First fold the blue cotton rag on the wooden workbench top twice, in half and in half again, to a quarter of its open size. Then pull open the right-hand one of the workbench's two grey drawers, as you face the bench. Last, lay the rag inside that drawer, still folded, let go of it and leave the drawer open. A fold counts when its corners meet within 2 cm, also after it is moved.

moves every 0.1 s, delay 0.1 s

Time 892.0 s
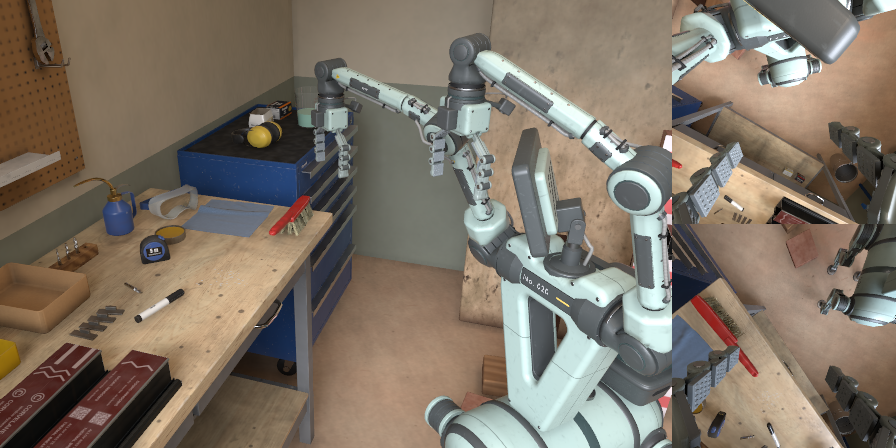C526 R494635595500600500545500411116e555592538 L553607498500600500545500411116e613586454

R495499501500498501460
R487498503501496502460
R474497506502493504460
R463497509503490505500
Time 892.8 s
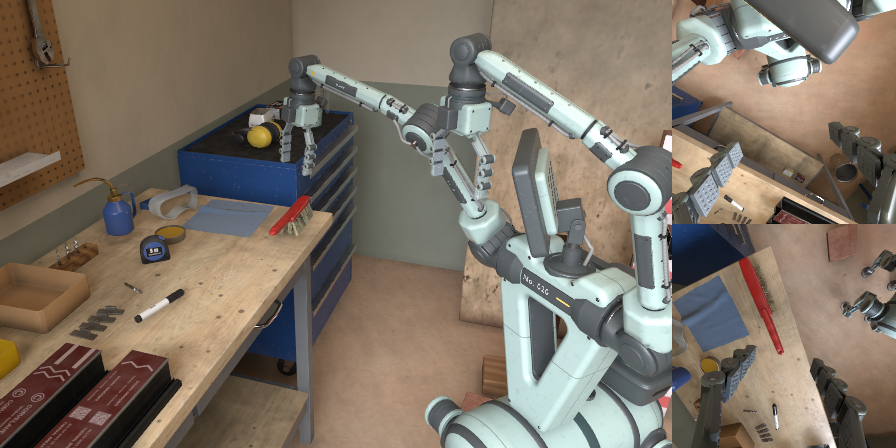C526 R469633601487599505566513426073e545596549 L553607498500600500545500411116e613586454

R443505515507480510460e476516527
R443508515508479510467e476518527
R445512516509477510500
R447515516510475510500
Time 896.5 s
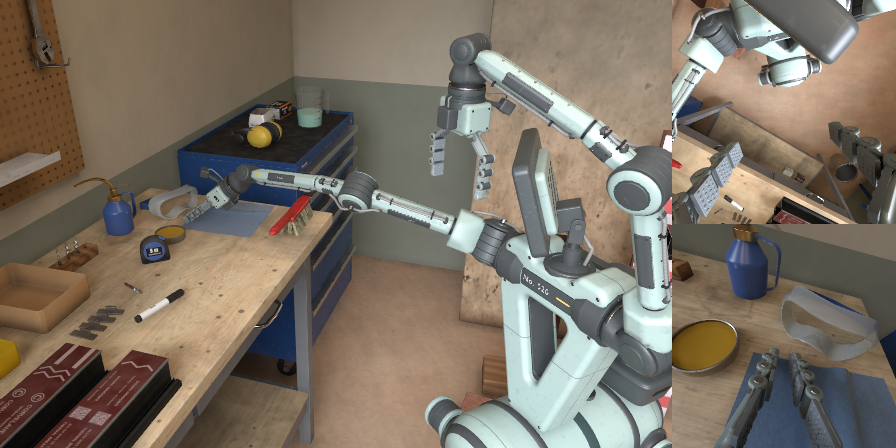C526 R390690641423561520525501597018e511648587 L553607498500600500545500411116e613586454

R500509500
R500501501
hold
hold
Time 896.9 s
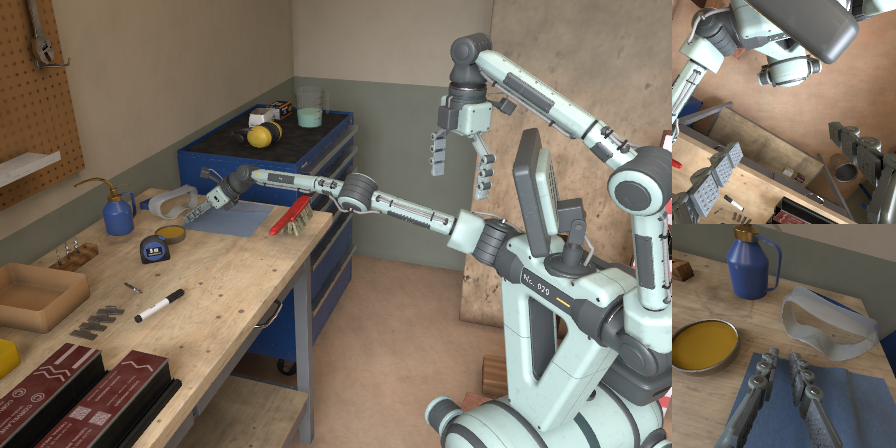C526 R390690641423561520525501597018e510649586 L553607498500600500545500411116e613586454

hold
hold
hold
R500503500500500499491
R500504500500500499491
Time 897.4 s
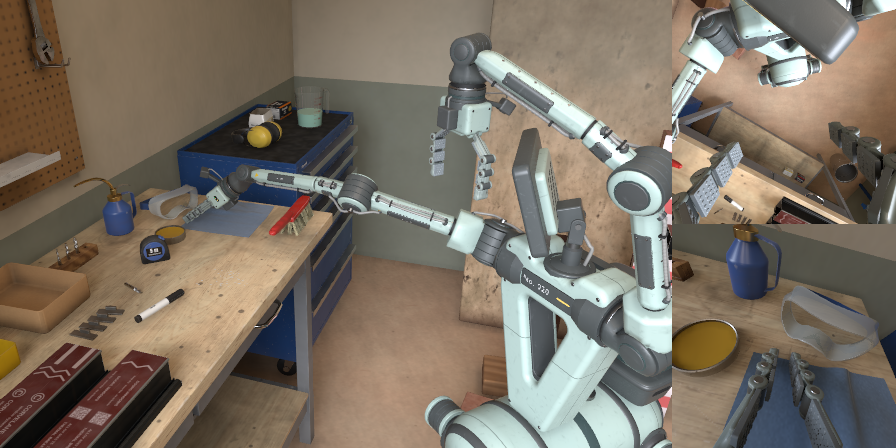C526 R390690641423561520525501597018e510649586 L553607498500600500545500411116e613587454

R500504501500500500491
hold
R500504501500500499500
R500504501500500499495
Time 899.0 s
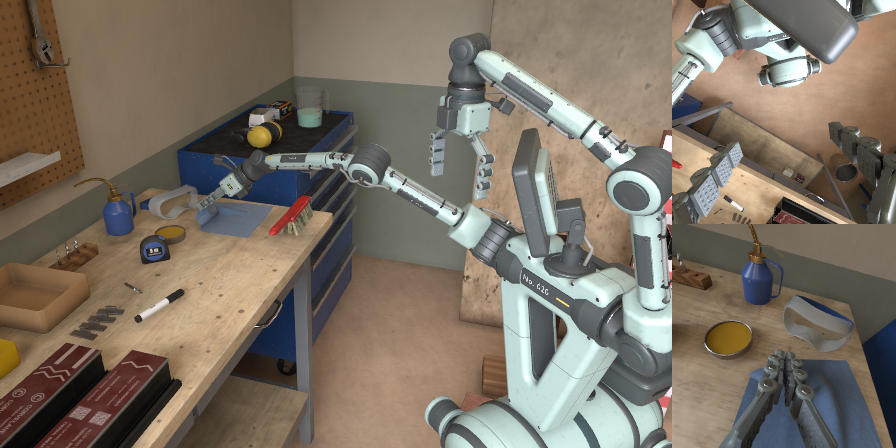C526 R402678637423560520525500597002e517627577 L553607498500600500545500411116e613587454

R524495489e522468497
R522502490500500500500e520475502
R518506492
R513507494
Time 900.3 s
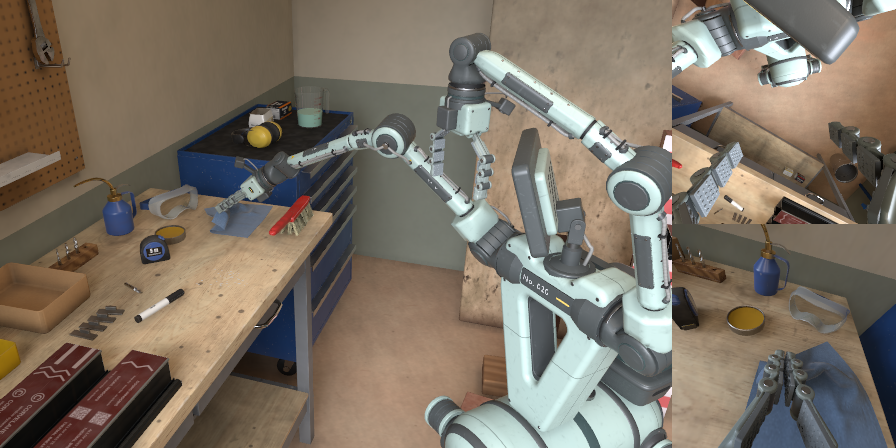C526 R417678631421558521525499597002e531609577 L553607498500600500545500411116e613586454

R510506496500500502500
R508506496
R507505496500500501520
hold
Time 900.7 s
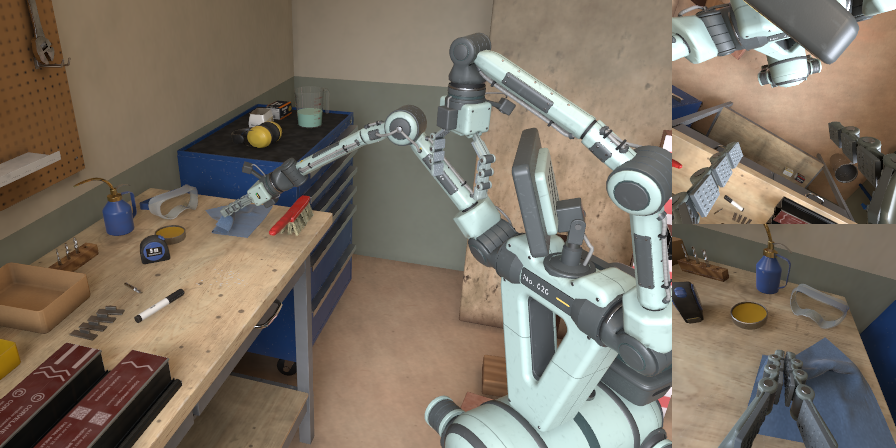C526 R420681629420555521525500597002e539605588 L553607498500600500545500411116e613586454

hold
hold
R500500500
hold
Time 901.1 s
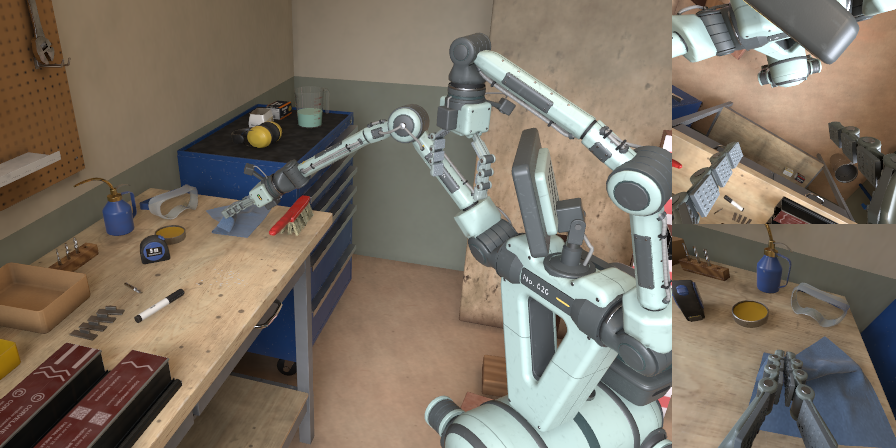C526 R421681629419555521525500597002e541605592 L553607498500600500545500411116e613586454

hold
hold
hold
hold
hold
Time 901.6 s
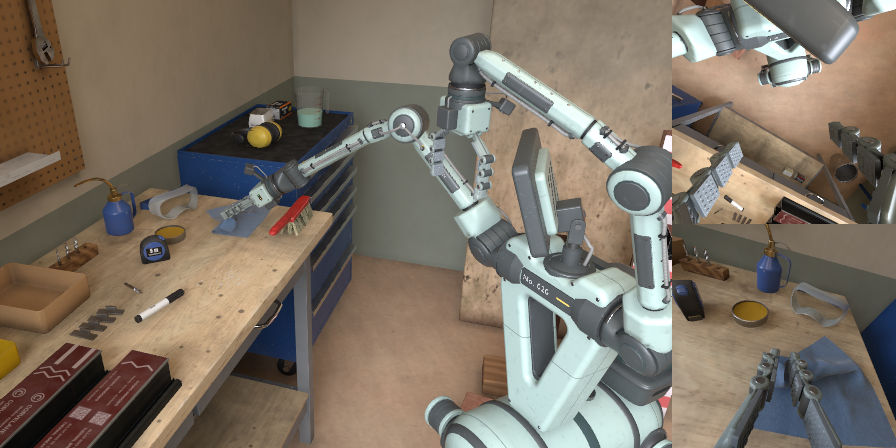C526 R421681629419555521525500597021e541605592 L553607498500600500545500411116e613586454

hold
hold
hold
hold
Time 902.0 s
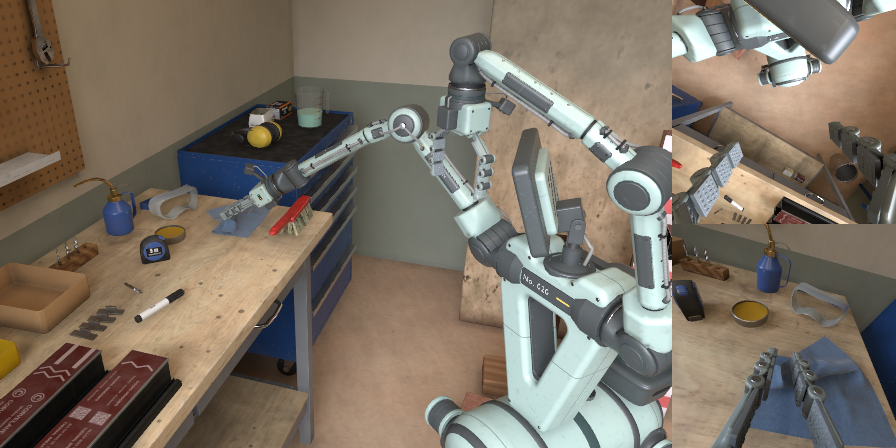C526 R421681629419555521525500597022e541605592 L553607498500600500545500411116e613586454

hold
R500498500500500500497
R498493504500502500500
R495487509500505499500
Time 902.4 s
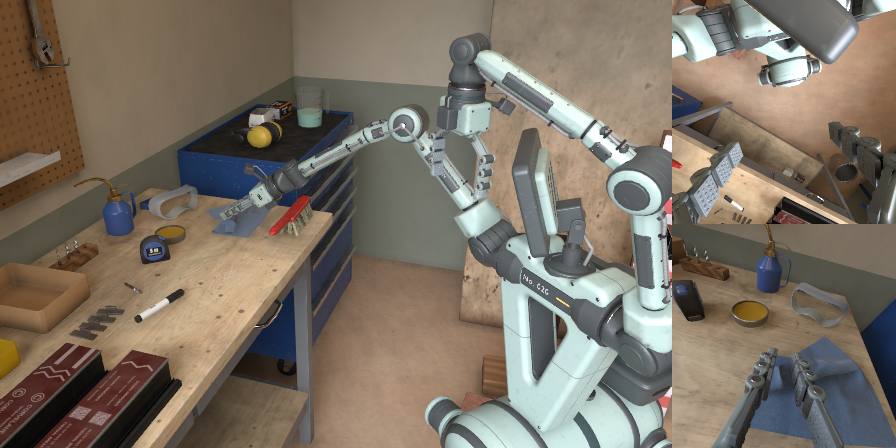C526 R421681629419555521525500597022e541605591 L553607498500600500545500411116e613586454

R490485516500508498497
R484487522499510497500
R479495530499512496497
R476502536498514496497
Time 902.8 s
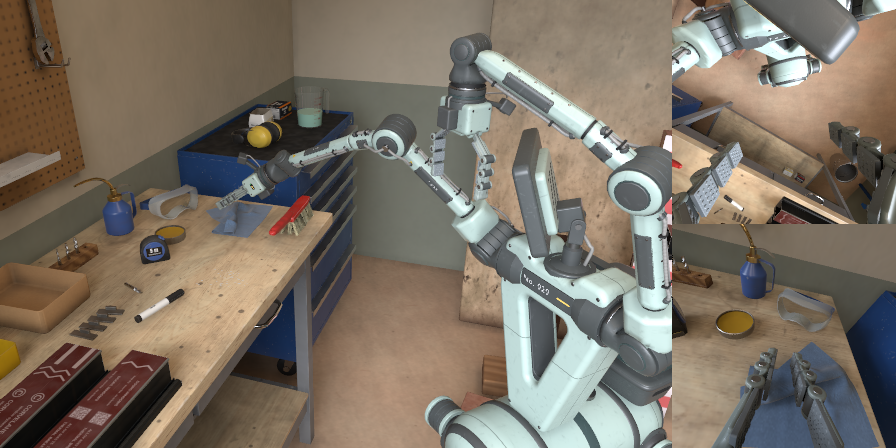C526 R417675636424558529535500594022e528610571 L553607498500600500545500411116e613586454

R477509535498514497500
R480514532499513497500
R484518526499512498500
R488520521499510499500
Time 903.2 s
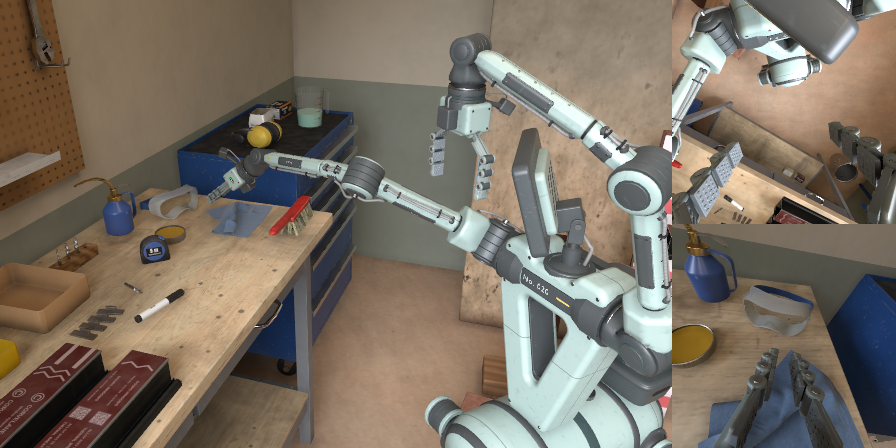C526 R407678650435564541553499585019e512634570 L553607498500600500545500411116e613586454

R492517516499508500500
R495513511499505500500
R497507505
R499501502500501501500
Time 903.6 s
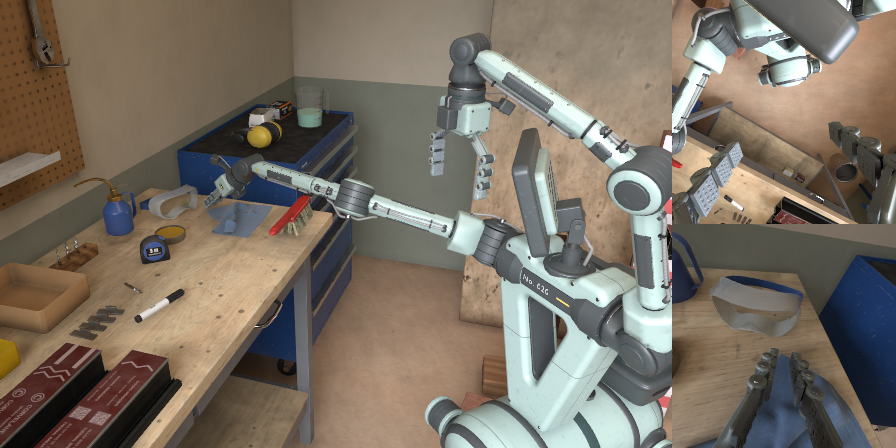C526 R403686657442566548563499578019e508649579 L553607498500600500545500411116e613586454

hold
R500499500500500500500
R500500500
R500501500
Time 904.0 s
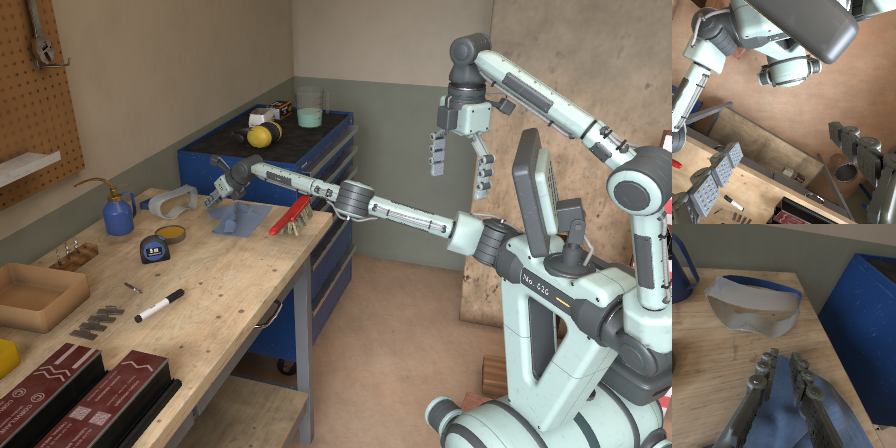C526 R403686657442566548564499577019e508650580 L553607498500600500545500411116e613586454

R498505501
R496510503
R497511503
R499509501
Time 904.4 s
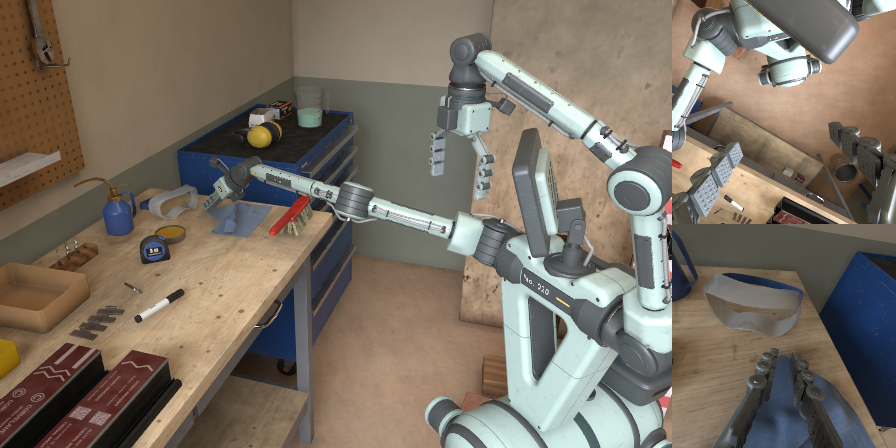C526 R402688658442566548563499577019e508652582 L553607498500600500545500411116e613586454

hold
hold
hold
R500503501500500500491
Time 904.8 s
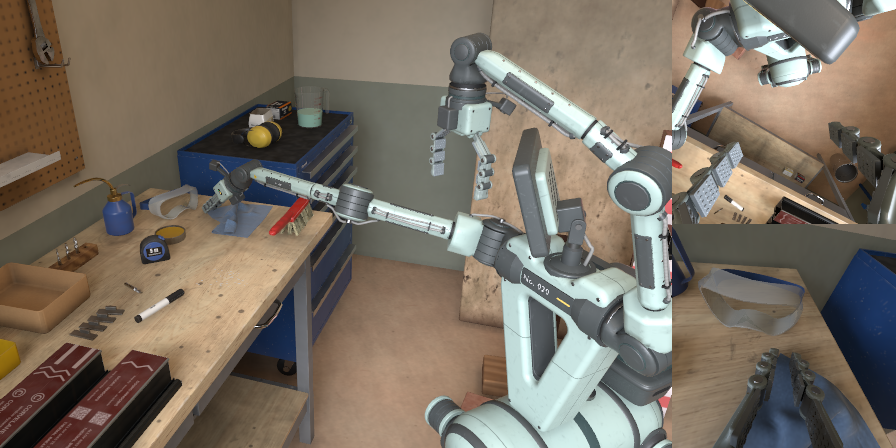C526 R402690658442565548563499577019e508653582 L553607498500600500545500411116e613586454

R500503501500500500491
R500503500500500499491
hold
hold
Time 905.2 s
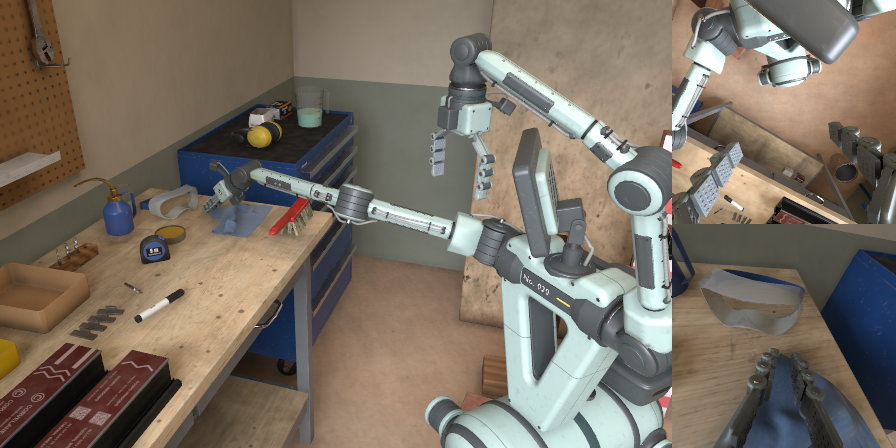C526 R402690658442565548563499577019e508653581 L553607498500600500545500411116e613586454

R500503501499500500492
R500502501499500500495
hold
R501502501
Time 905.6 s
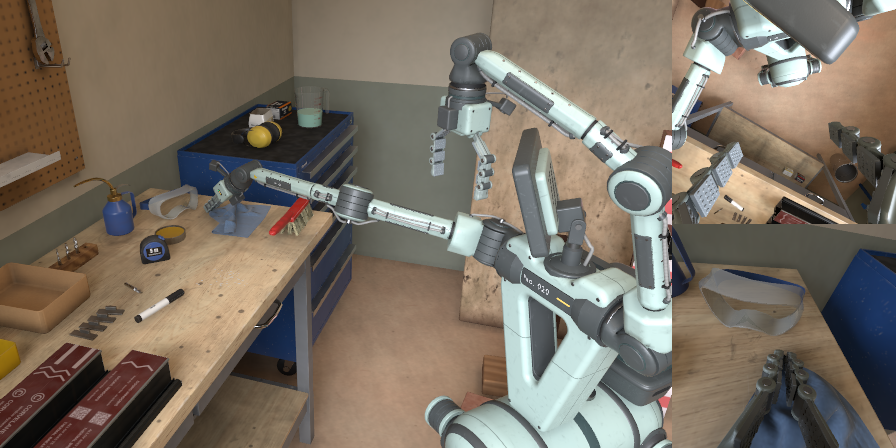C526 R401690658441565548563500577002e508653582 L553607498500600500545500411116e613586454

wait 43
R501503501
hold
hold
hold
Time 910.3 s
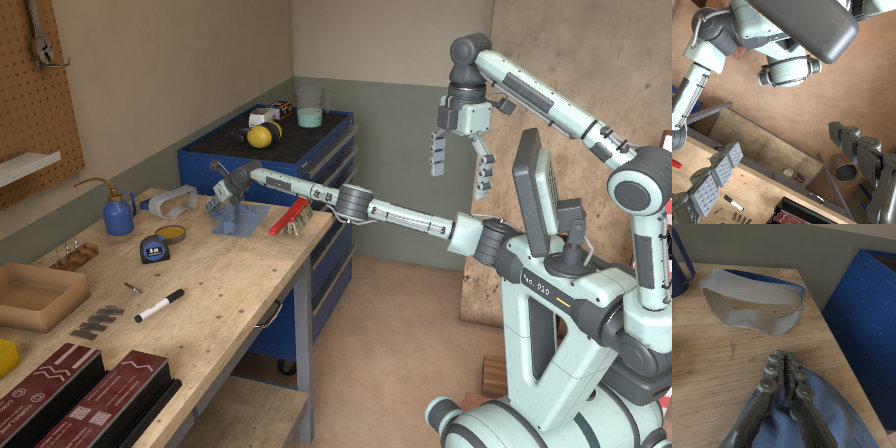C526 R401690658441565548563500578002e508653581 L553607498500600500545500411116e613586454

hold
R500504501
R501502501
R505496502500499499500
R510489503500497498500
R515480503499495499500
R518476503499494499500
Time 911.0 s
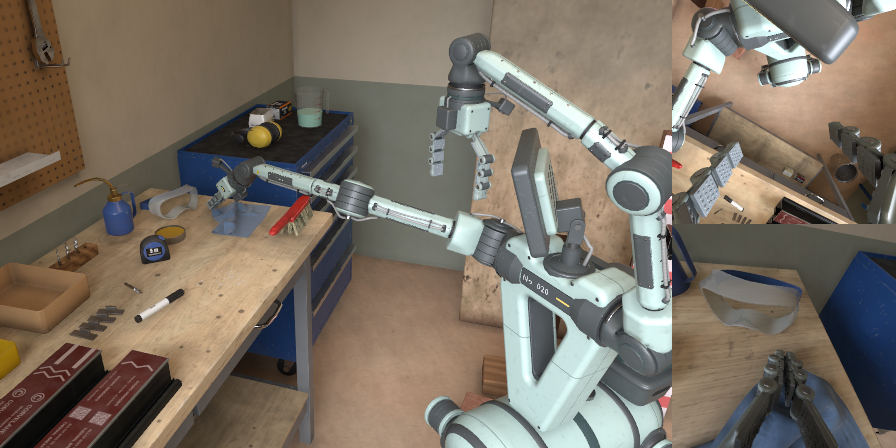C526 R404687659441566546561499579002e509649580 L553607498500600500545500411116e613587454

R521476503499494499500
R523480504499495499500
R525483505499495498500
R527488506500495498500
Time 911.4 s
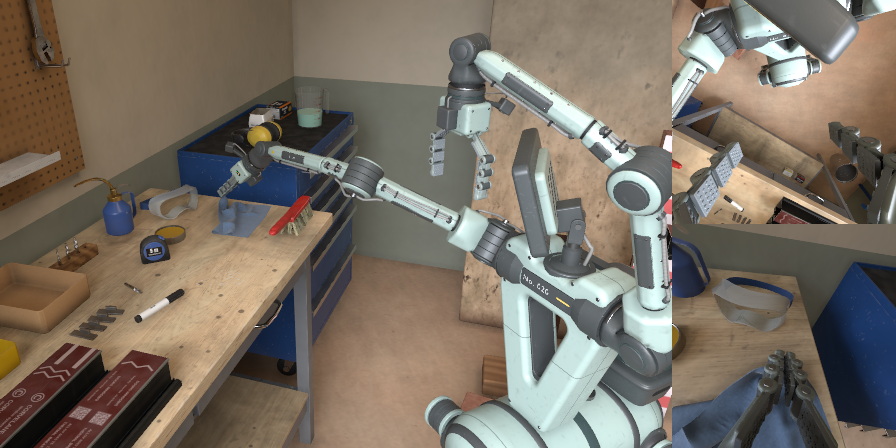C526 R414677660438568539553500585002e513635577 L553607498500600500545500411116e613586454

R528494507500495499500
R526500507499496499500
R523506507499496498500
R519509507499497498500
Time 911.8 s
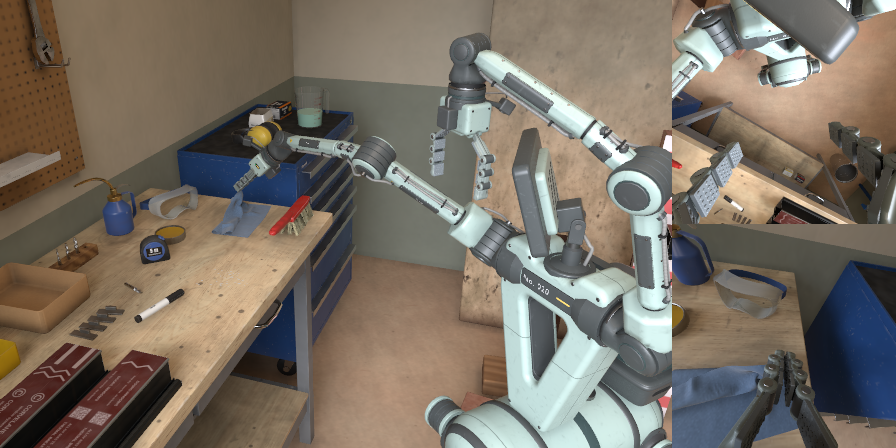C526 R426675663436569534547500588002e520623578 L553607498500600500545500411116e613586454

R516510506499497499500
R514509505500497499500
R512508505500497498500
R510507504
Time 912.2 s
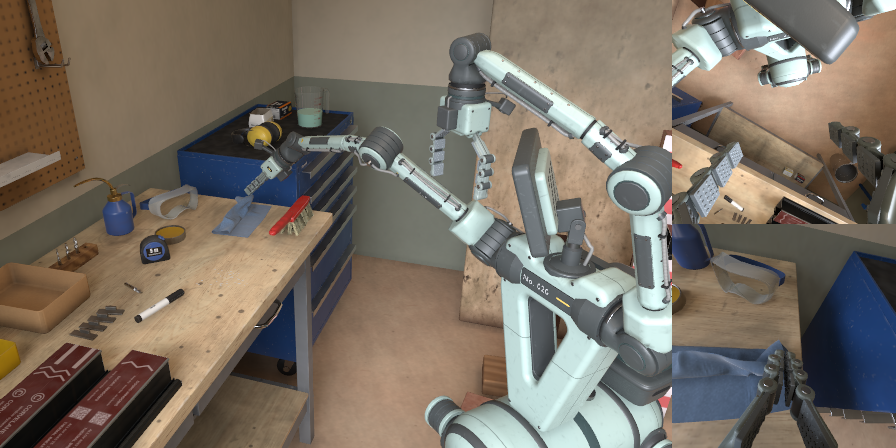C526 R433679666436570531543499590002e524618582 L553607498500600500545500411116e613586454

hold
R501501500
R500500500
hold
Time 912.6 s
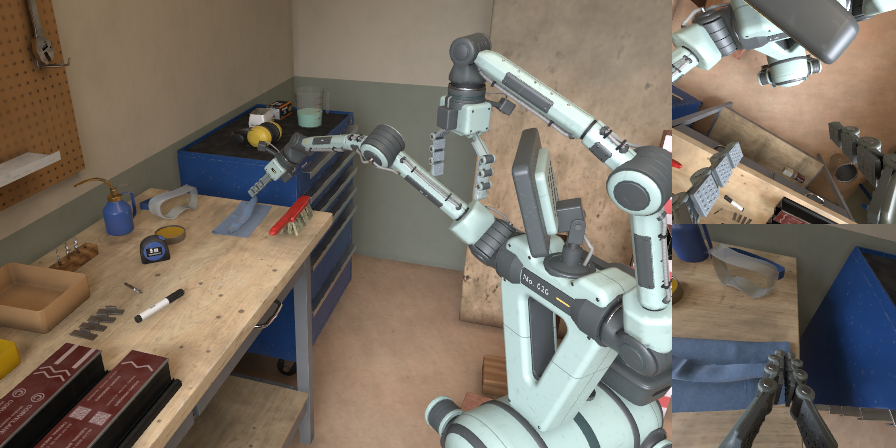C526 R435681667436571530542499591002e525617583 L553607498500600500545500411116e613586454

hold
R500500500500499500500
hold
R500500500500500500520
hold
R500499500
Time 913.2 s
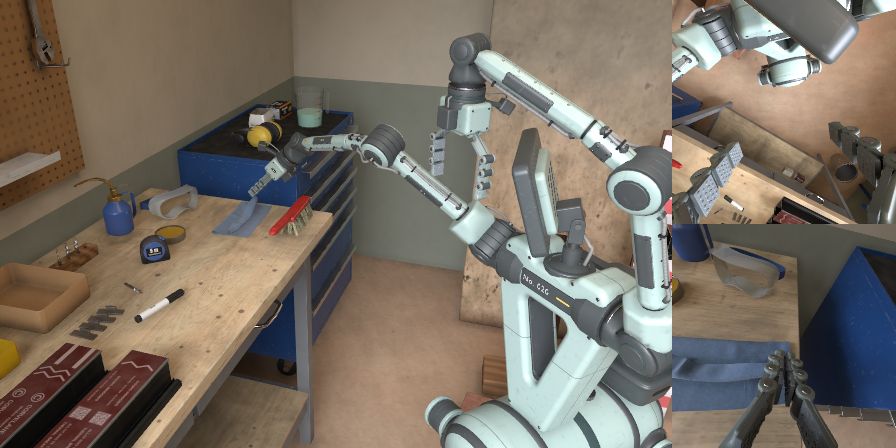C526 R435681667436571530541499591002e525617583 L553607498500600500545500411116e613586454

hold
hold
hold
hold
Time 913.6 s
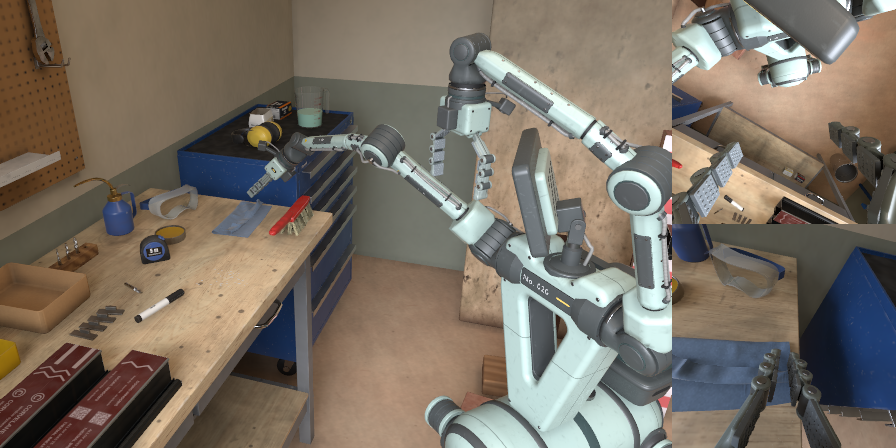C526 R435680667436571530541499591019e525617583 L553607498500600500545500411116e613586454

hold
hold
hold
hold
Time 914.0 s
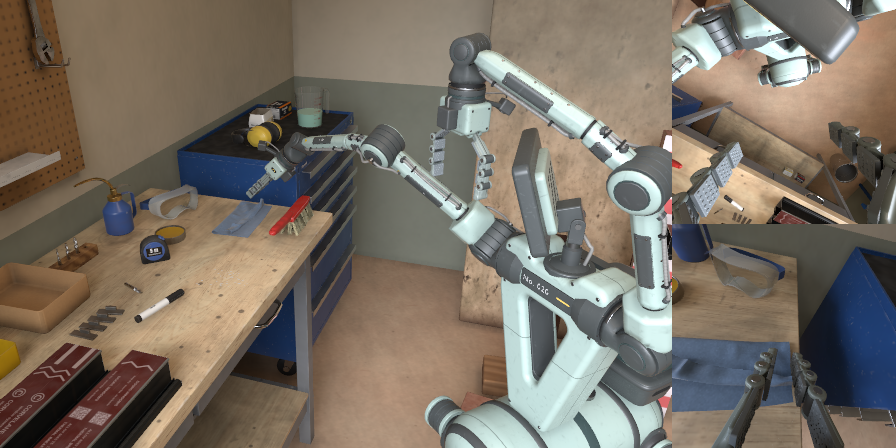C526 R435680667436571530541499591022e525617583 L553607498500600500545500411116e613586454

hold
R500498499499500500508
R499494495499499498500
R496490490498497495500
R492490483497496493500
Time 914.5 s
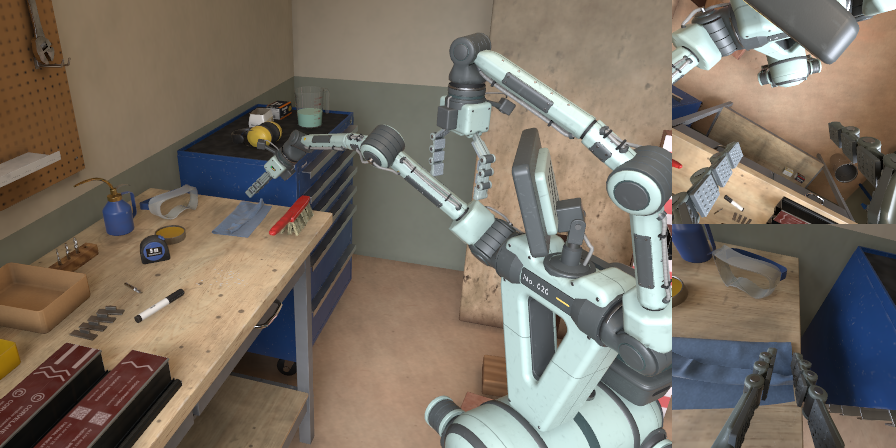C526 R434679665437573528540499592027e525617583 L553607498500600500545500411116e613586454

R489494478496495490500
R487499475496494488500
R486505474496493488500
R487509475496494489500
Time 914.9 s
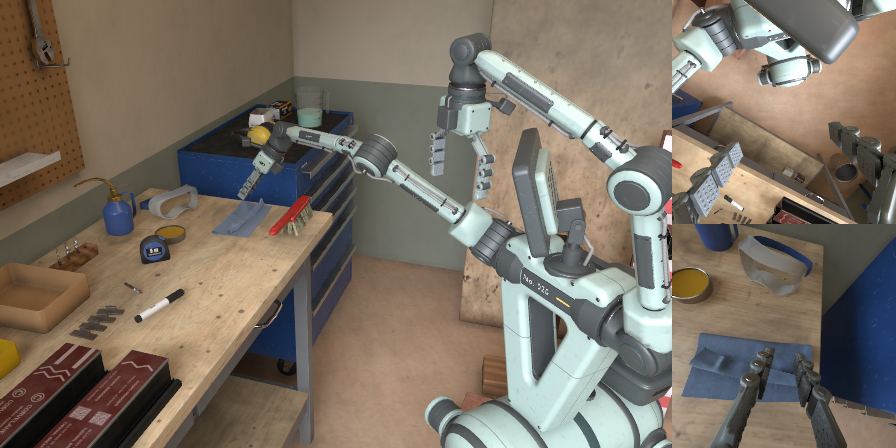C526 R429677655448583519532499595030e521623582 L553607498500600500545500411116e613586454

R489511479496495490500
R491511485497496493500
R494509491498497496500
R498505496499499498500
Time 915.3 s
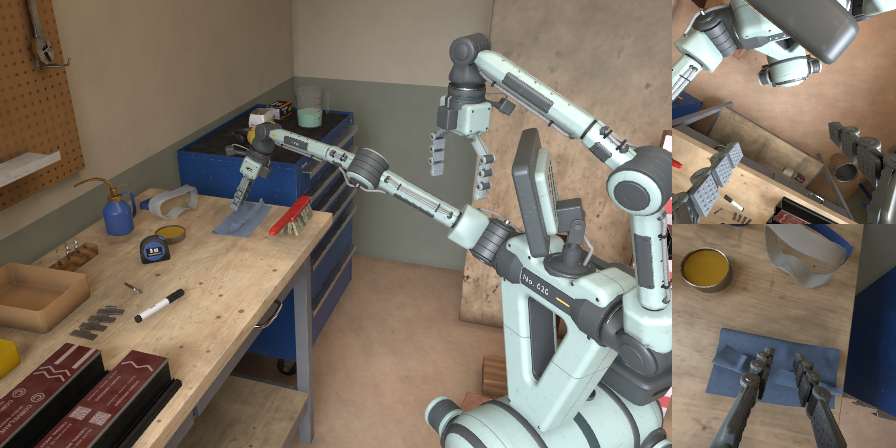C526 R425681647459590512526499597030e516632586 L553607498500600500545500411116e613586454

hold
hold
hold
R497502501500500501540
R495505502500500501540
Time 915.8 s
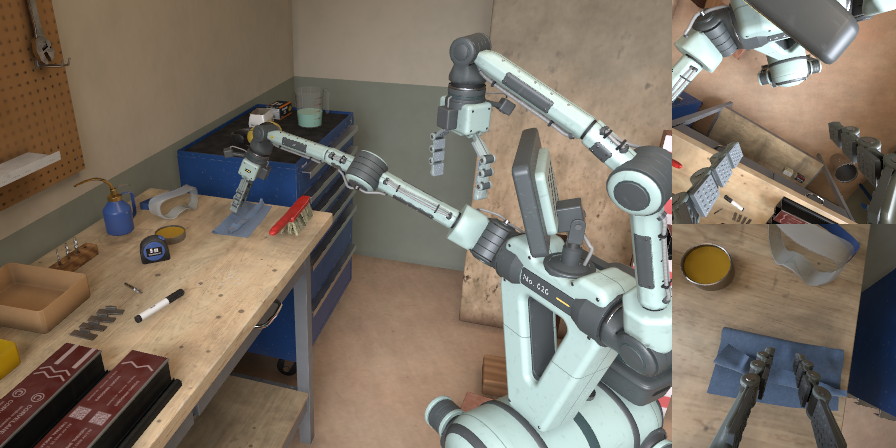C526 R425682646460591511525499597030e516634587 L553607498500600500545500411116e613586454

R495507503500500501540
R496507503500499501540
R496506503500499501540
R495506503501500501540
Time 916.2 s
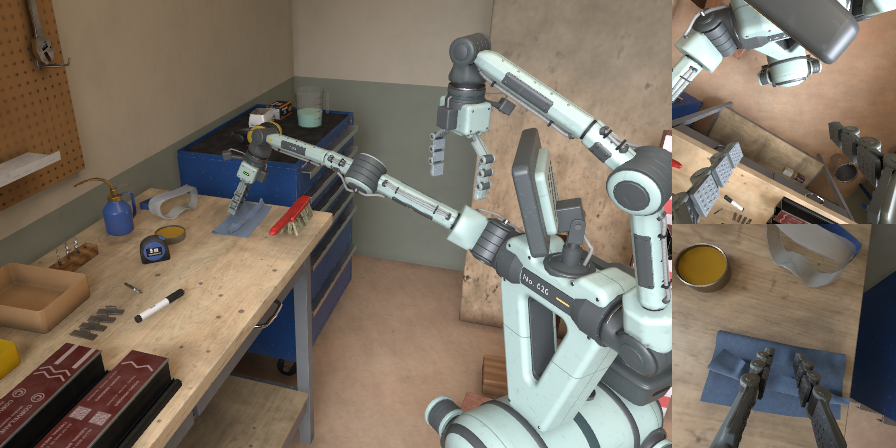C526 R423685647458590511525500597033e515637589 L553607498500600500545500411116e613586454

R495506503501501501540
R495507502500500501540
R498509501500500501540
R502512501
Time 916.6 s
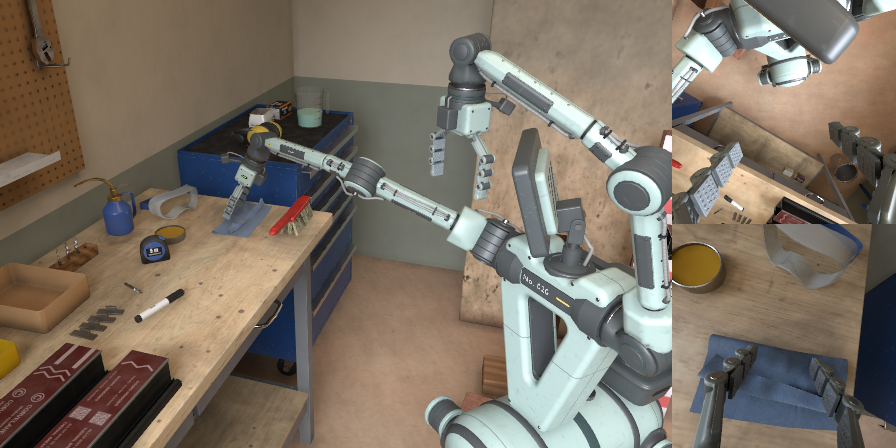C526 R421688648457590512525499597084e515640591 L553607498500600500545500411116e613586454

R508510498500500499500
R513506496499500497500
R518503495499500495500
R520501495499500494500
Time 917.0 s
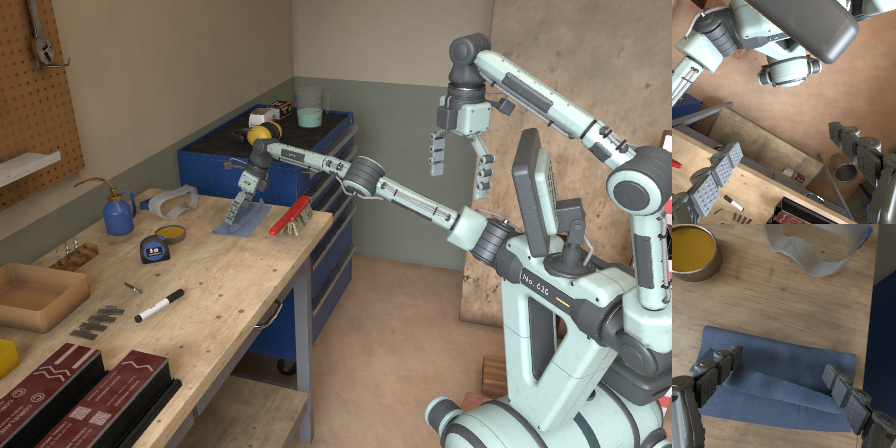C526 R424692648458590511525500597110e514637586 L553607498500600500545500411116e613586454

R521500495498500494500
R521500494498500494500
R520500495498500494500
R520499495498500494500e504490495
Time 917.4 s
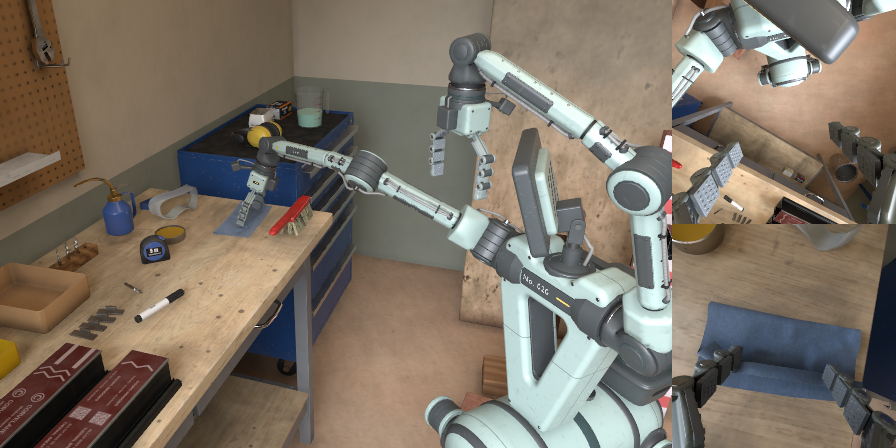C526 R433692646466594509525500597110e515632581 L553607498500600500545500411116e613586454

R518496495499500494500e504490496
R515490495499500494500
R508483498498500493500
R501478500498500494460
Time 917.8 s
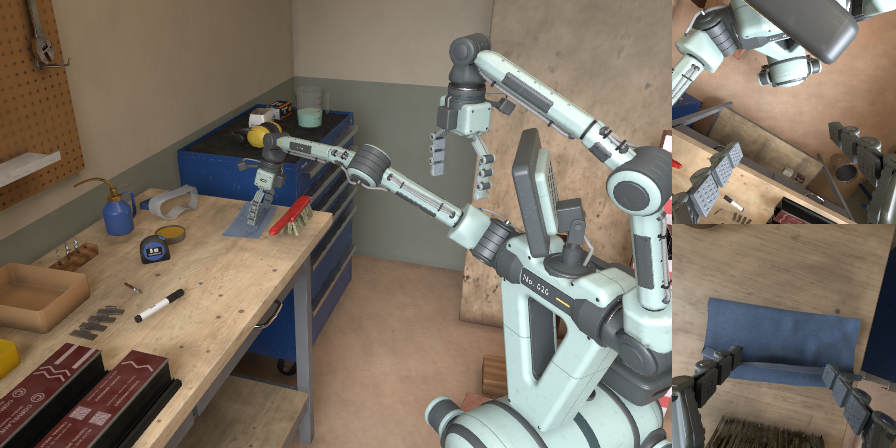C526 R441690644474596507525499597110e517628579 L553607498500600500545500411116e613587454

R496484501499500498460
R492491501501500502460
R487494502502500504460
R484494503501500506460
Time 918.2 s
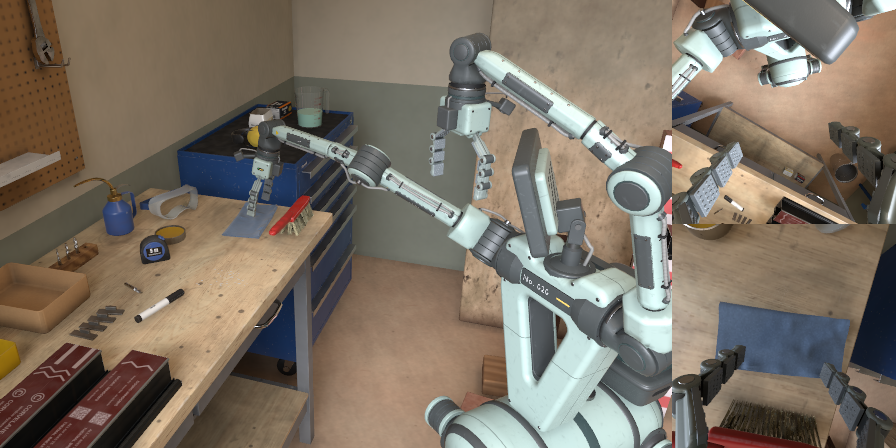C526 R439683644478597506525499597099e517630584 L553607498500600500545500411116e613587454

R485497503501500506460
R486500502501500505460
R488504501501500503473
R490506502
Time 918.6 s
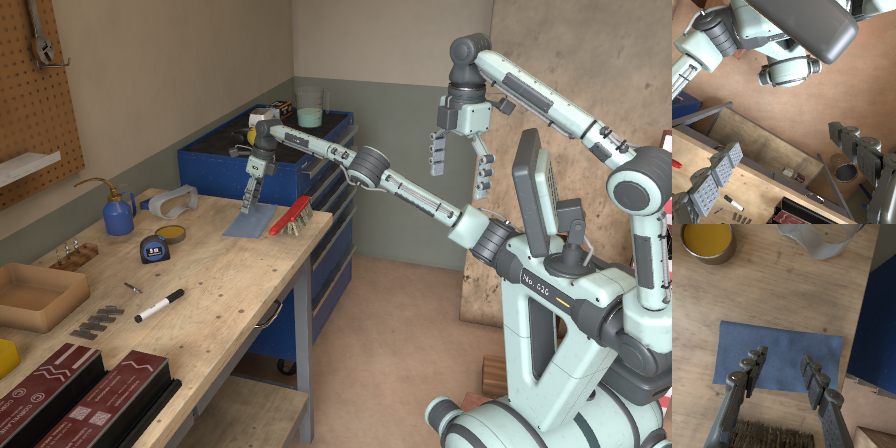C526 R433681645470595508525500597043e517632586 L553607498500600500545500411116e613587454

R493507501
R495507500
R497504500
hold
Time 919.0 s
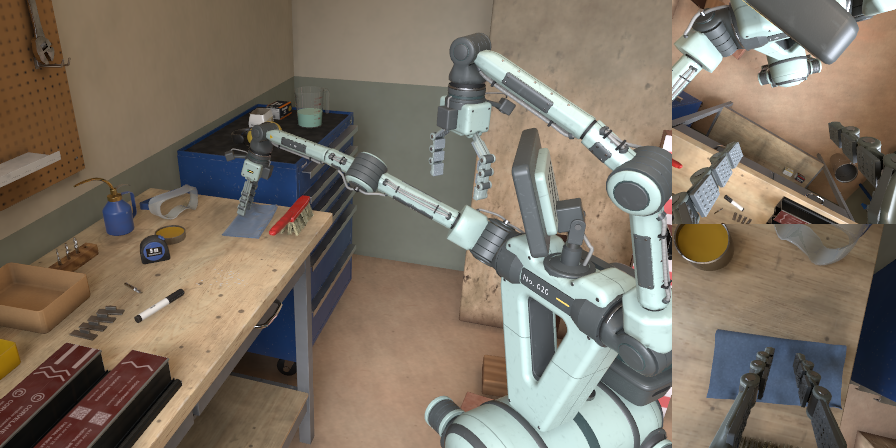C526 R430684645469595508525499597030e516636589 L553607498500600500545500411116e613587454

hold
hold
R505503498500497500500 L497504503502501501460
R510507497500494500500 L493510506505502501460
